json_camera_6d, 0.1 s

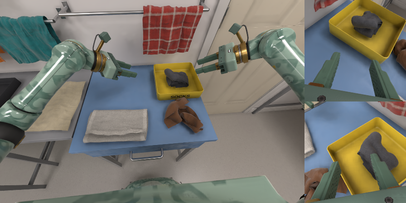R 196 -145 478, -76 12 64, 33 -78 54, 51. L -91 -131 492, 69 2 72, 50 71 -49, 50. Base. Head -5 55. Camera 1282, 0 -57 -82
{"right": {"position": [0.196, -0.145, 0.478], "rotation": [-0.562, -0.618, -0.550, 0.327, -0.777, 0.538], "gripper": 0.051}, "left": {"position": [-0.091, -0.131, 0.492], "rotation": [0.522, -0.700, -0.487, 0.497, 0.714, -0.494], "gripper": 0.050}, "base": [0.000, 0.000, 0.000], "head": [-0.087, 0.961]}

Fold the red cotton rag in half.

{"right": {"position": [0.201, -0.176, 0.499], "rotation": [-0.483, -0.647, -0.590, 0.393, -0.762, 0.514], "gripper": 0.051}, "left": {"position": [-0.086, -0.162, 0.508], "rotation": [0.444, -0.721, -0.532, 0.557, 0.687, -0.466], "gripper": 0.050}, "base": [0.000, 0.000, 0.000], "head": [-0.087, 0.961]}
